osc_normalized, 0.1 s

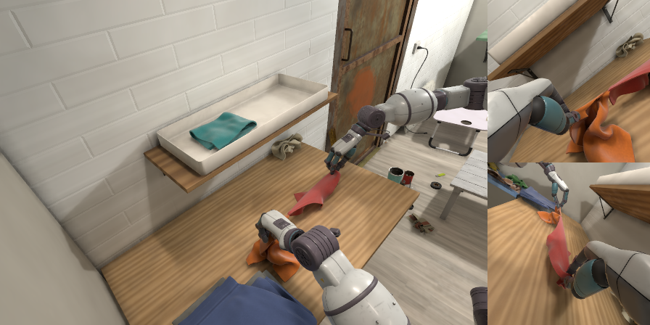R 729 -329 62, 15 11 -98, 69 70 18, 0, tips 26 64 147, 27 86 158, 5 70 154. L 889 136 116, 36 -14 -92, -78 50 -38, 0, tips 43 -61 148, 24 -70 155, 7 -57 149. Base. Camera 689 638 844, 36 -71 -61, -92 -37 -11

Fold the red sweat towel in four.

[-0.001, -0.005, -0.002, 0.000, 0.000, 0.000, 1.00, 0.000, 0.000, 0.006, 0.000, -0.006, -0.003, 0.000, 0.000, 0.000, 0.002, 0.009, 0.000, 0.000, 0.000, 0.000, 1.00, 0.000, 0.000, 0.000, 0.000, 0.000, 0.000, 0.000, 0.000, 0.000, 0.000, 0.000, 0.000]
